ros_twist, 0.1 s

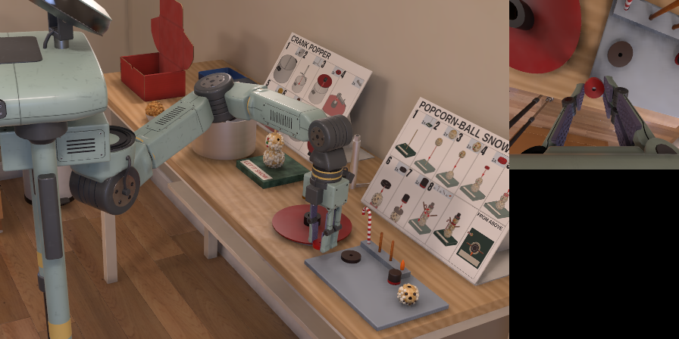R 664 -149 64, 0 0 -100, 45 -89 0, 31. Base. Camera 25 -1491 914, 30 85 -42, 95 -32 4

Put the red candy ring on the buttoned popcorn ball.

twist: {linear: {x: 0.012, y: 0.205, z: 0.098}, angular: {x: 0.00, y: 0.00, z: 0.00}}
gripper: {position: 0.001}
cmd_vel: {linear: {x: 0.000, y: 0.000}, angular: {z: 0.00}}
